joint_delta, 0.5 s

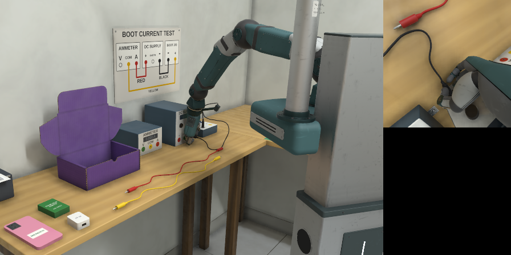R joints -18 73 65 26 -120, 705 169 20, 64 -34 -69, -42 59 -69, 7, tips 18 31 106, 18 64 108, 6 44 74. Torso joints 739. Base. Camera -821 677 544, 91 -30 -28, -30 -95 3

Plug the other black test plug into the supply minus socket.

R502501501498496498t500498500i501490500m500499500 B500500500
